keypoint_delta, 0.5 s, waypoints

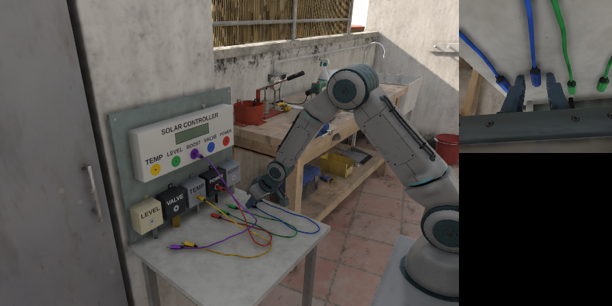R 67 620 1013, -39 82 42, -72 1 -69, 28. Base. Camera 637, -1 38 92, 100 3 0

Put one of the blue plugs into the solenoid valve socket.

R500500500480500481520500519 B500500500
